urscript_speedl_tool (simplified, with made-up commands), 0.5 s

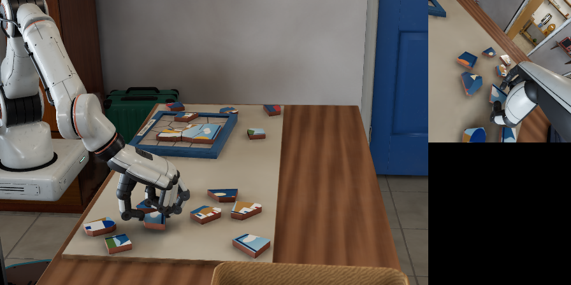R -149 665 1229, 0 100 0, 99 0 16, 22, tips 24 35 155, 24 96 157, 9 62 90, -14 59 81, -31 59 73. Base. Camera 697, -1 37 93, 100 3 0

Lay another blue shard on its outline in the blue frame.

speedl(in_tool([0.134, 0.057, -0.068, 0.00, 0.00, 0.08]), a=5)
rq_move(240)
set_thumb([0.000, 0.000, 0.000])
set_index([0.000, 0.000, 0.000])
set_middle([0.000, 0.002, -0.002])
set_ring([-0.001, 0.002, -0.001])
set_little([0.000, 0.000, 0.000])
set_base([0.000, 0.000, 0.000])
